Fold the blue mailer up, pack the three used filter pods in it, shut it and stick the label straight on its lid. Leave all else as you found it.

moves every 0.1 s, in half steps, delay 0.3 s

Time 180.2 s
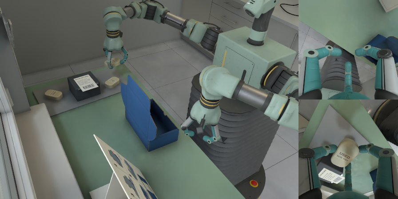C539 R463678541499600500568501427057t500462640i530518639m469518642e504629599 L547664413496600506401497484037t500527633i523487633m477487632e613614379

R604496354499512498500
R600496352499512498500
R595496350500512500500
R590498349499512498500m503492499
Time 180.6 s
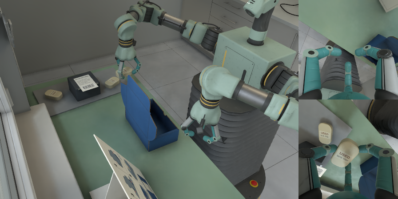C539 R479677519499600501563501423057t500461640i530517639m469518642e498627588 L547664413496600506401497484037t500527633i523487633m477487632e612614379

R583502350497512499500
R577506351497512499500
R572510353498510501500
R568514355500510500500
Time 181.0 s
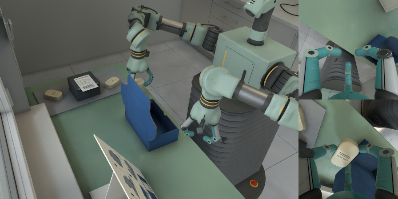C539 R493677495500600501558501419057t500461640i530517639m469517642e493626568 L547665413496600506401497484037t500527633i523487633m477487632e612614379

R564516355500510500500
R562518356498510501500
R560516364498510501500
R545512401
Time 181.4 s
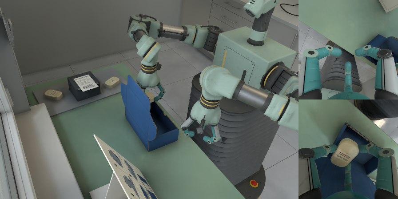C539 R503679475500600501554501416057t500461640i530517639m468517642e492627544 L547665413496600506401497484037t500527633i523487633m477487632e613614379

R526506443
hold
hold
hold
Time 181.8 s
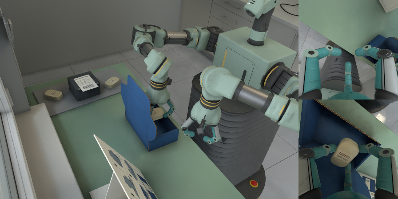C539 R513682453500600501549501413057t500461640i530517639m468517642e497629522 L547665413496600506401497484037t500527633i523487633m477487632e613614379

hold
hold
hold
R500496504
hold
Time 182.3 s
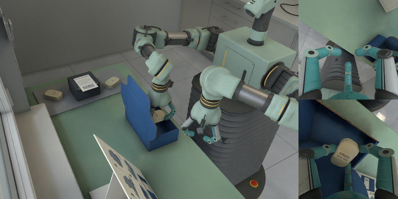C539 R513682451499600500549501413057t500461640i530517639m468517642e498630519 L547665413496600506401497484037t500527633i523487633m477487632e613614379

hold
R500496504
hold
hold
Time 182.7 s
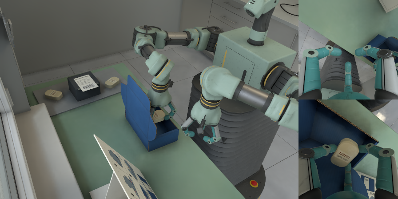C539 R513682451499600500549501413057t500461640i530517639m468517642e498630519 L547665413496600506401497484037t500527633i523487633m477487632e613614379

R498522501500502500500
R497546499500504500500
R497566499
R497574499
R498572501i495492498
R499570503
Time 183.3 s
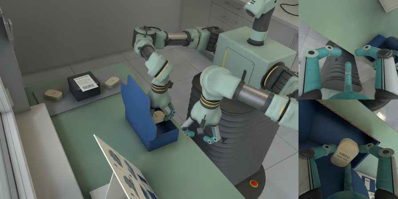C539 R513684451499600501548501412057t500461640i530517639m468517642e498631519 L547665413496600506401497484037t500527633i523487633m477487632e613614379

R502558504
R502544504
R502526504
hold
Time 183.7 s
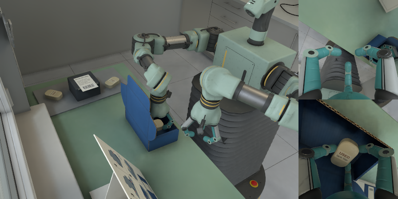C539 R512696450500600501548501412057t500461640i530517639m468517642e497639519 L547665413496600506401497484037t500527633i523487633m477487632e613614379

hold
R501498502
hold
hold
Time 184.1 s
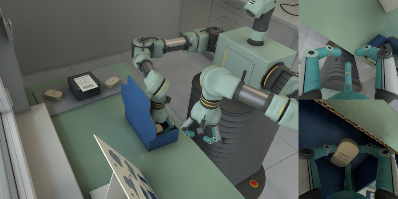C539 R512702451500600501547501412057t500461640i530517639m468517642e497643519 L547665413496600506401497484037t500527633i523487633m477487632e613614379

R501498502t500506498i497496499m502496499
Rt500499500i499500500m501500500
Rt500498502i501501502m499501502
Rt500498504i503501504m497501504
Rt500498505i503501505m497501504
Rt500498503
Rt500499502i502501503m500501500
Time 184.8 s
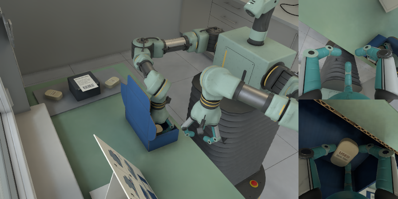C539 R512702451500600501547501412060t500459641i531518640m468518643e497643519 L547665413496600506401497484037t500527633i523487633m477487632e613614379

hold
Rm500501499
Ri501501500m499501500
R501486502i501501500m498501500
R501468502
R504436503i501501500
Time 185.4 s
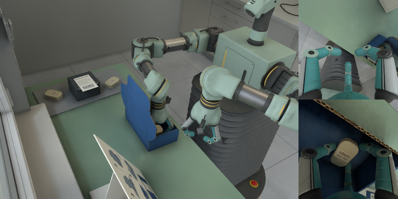C539 R512702451500600501547501412066t500456646i535520646m466519646e497643519 L547665413496600506401497484037t500527633i523487633m477487632e613614379

R507398505m499501500
R504380525500498500500i501501500m499501500
R492384554500494500500i501500500
R474410593500488500500i501500500m499501500
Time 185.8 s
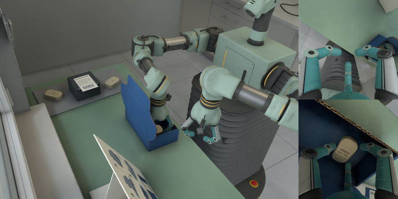C539 R512697451500600501547501412068t500457646i536521646m464520646e497641519 L547665413496600506401497484037t500527633i523487633m477487632e613614379

R455440625499482498500
R444466647499480498500
R436480658499478498500
R433486660500478500500
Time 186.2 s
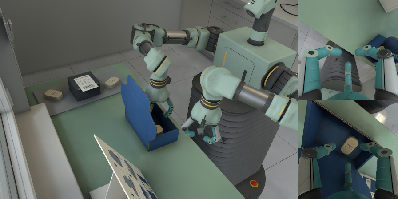C539 R512682456499600500550501413069t500457646i537521646m463521646e496629525 L547665413496600506401497484037t500527633i523487633m477487632e613614379

R430490659502476499500
R427494656502476499500
R423496654503476501500
R417500650501478502500
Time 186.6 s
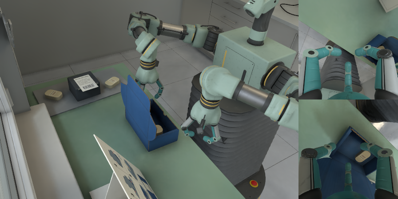C539 R501677483500600499560500420070t500457646i537521646m463521646e492627549 L547665413496600506401497484037t500527633i523487633m477487632e613614379

R409502645501478502500
R398506637500478500500
R388510630500478500500
R381514622502478499500
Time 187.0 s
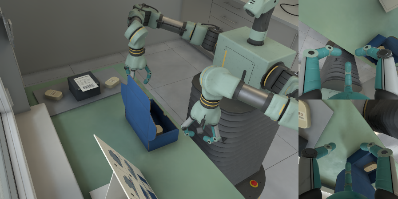C539 R488677506500600500570500429070t500457646i537521646m463521646e494626573 L547664413496600506401497484037t500527633i523487633m477487632e613614379

R377516617501478502500
R396512598501482502500
R431508566501488502500
hold
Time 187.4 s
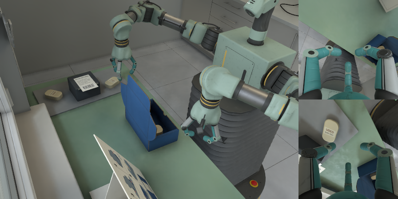C539 R473679524500600499577499436070t500457646i537521646m463521646e499628589 L547664413496600506401497484037t500527633i523487633m477487632e613614379

hold
hold
hold
hold
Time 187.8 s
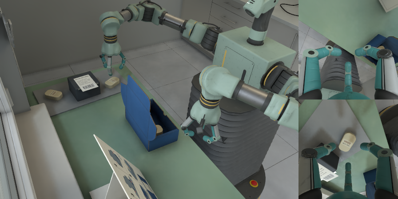C539 R459681537500600499582499442070t500457646i537521646m463521646e501629594 L547664413496600506401497484037t500527633i523487633m477487632e613614379

hold
hold
R505496497
R504496495
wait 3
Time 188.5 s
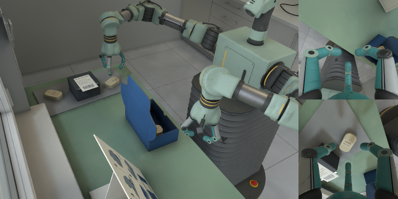C539 R459681537500600500582500443070t500457646i537521646m463521646e501629594 L547664413496600506401497484037t500527633i523487633m477487632e613614379

hold
R505534497t500493501i507504501m494504501
R507568492500498500500
R507590492
R505586493i502501500
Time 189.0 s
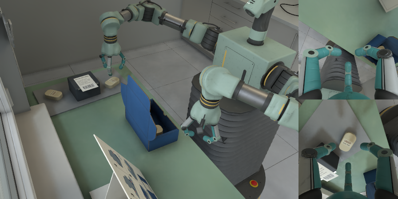C539 R459681536500600500582500443070t500457646i537521646m463521646e500629593 L547664413496600506401497484037t500527633i523487633m477487632e613614379

R504576495
R504564498
R503544501
hold
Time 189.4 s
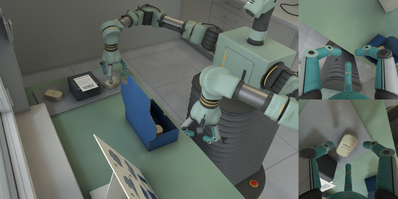C539 R460692535500600500582500443084t500450647i543525647m457525647e500634593 L547665413496600506401497484037t500527633i523487633m477487632e613614379

hold
hold
hold
Rt500504500i496498500m503498500
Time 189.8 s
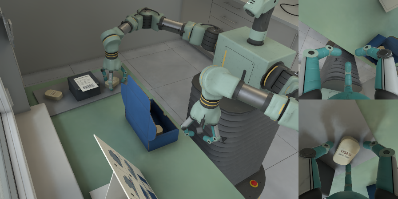C539 R460701535500600500582500443084t500450647i543525647m457525647e499638594 L547664413496600506401497484037t500527633i523487633m477487632e613614379

Rt500505500m504497500
Ri496498500
Rt500505497i496497498m504497498
Rt500505495i496497497m504498496
Rt500505495i496498496m504498495
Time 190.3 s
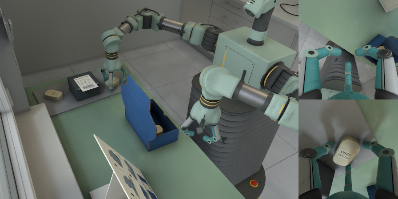C539 R460701535500600500582500443079t500453647i541524647m459524647e499639594 L547664413496600506401497484037t500527633i523487633m477487632e613614379

Rt500505494i495498494m505498494
Rt500506494i495498494m505497494
Rt500505494i496497494m505497494
Rt500504501i498498501m503498501
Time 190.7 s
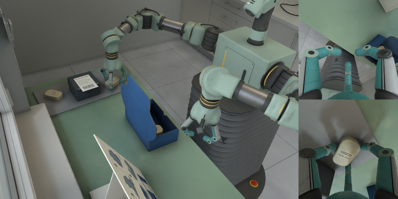C539 R460701535500600500582500443067t500459643i536521644m464521643e499639594 L547664413496600506401497484037t500527633i523487633m477487632e613614379

Rt500505502i494495501m507495501
Rt500509501i489493500m511493500
Rt500510498m511492497
Rt500512495i491494496m510492495
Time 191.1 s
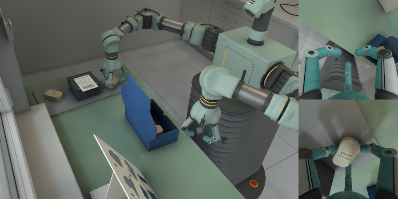C539 R460701535500600500582500443060t500462637i533520638m467520638e499639594 L547664413496600506401497484037t500527633i523487633m477487632e613614379

Ri493494497m508492496
Rt500511496i494493497m507491496
hold
hold
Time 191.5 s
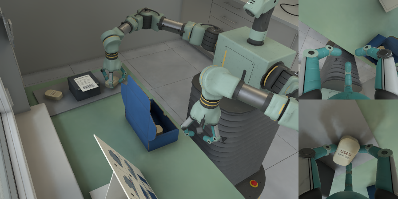C539 R460701535500600500582500443056t500461641i529518640m471519640e499639594 L547664413496600506401497484037t500527633i523487633m477487632e613614379

hold
hold
R503494501i495493497m506490496
R503482501
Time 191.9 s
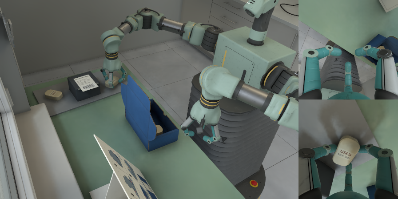C539 R460701535500600500582500443056t500461641i529518640m470519640e499639594 L547664413496600506401497484037t500527633i523487633m477487632e613614379

R502462499
R502424499
R506390494t500512495i496493498m506491497
R527378479501504502500
R554386456500510500500e498442474
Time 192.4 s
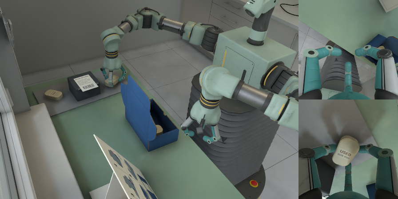C539 R460699535500600500582500443056t500461641i529518640m470518639e499638594 L547664413496600506401497484037t500527633i523487633m477487632e613614379

R587418429500518500500e493456465
R610450408500522500500i497493498
R622476393502524499500
R621486382500526500500
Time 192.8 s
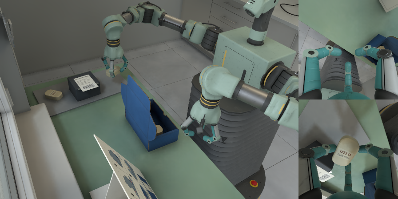C539 R464681531500600500581500441056t500460640i529517640m470517639e500630593 L547664413496600506401497484037t500527633i523487633m477487632e613614379

R613492372500528500500
R604496363499528498500i497493499m505491498
R594498357499528498500
R583502354499528498500
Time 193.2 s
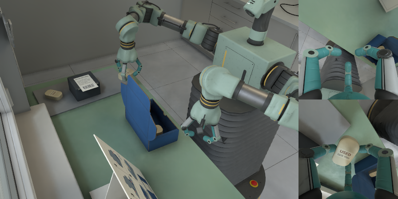C539 R482677514499600500572501431056t500460640i529517640m470517639e497627585 L547664413496600506401497484037t500527633i523487633m477487632e612614380

R574508353500528500500
R566514354500526500500
R557522355500524500500
R548526364497522499500
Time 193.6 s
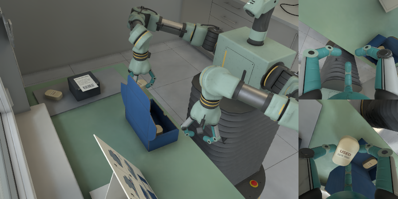C539 R496677492499600500561501421056t500460640i530517640m470517640e493626565 L547665413496600506401497484037t500527633i523487633m477487632e612614380

R534520401497518499500
R520510444
hold
hold
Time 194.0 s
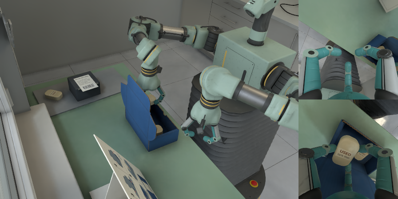C539 R504681470500600501550501414056t500460640i530517640m470517640e492628541 L547665413496600506401497484037t500527633i523487633m477487632e613614380

hold
hold
hold
hold
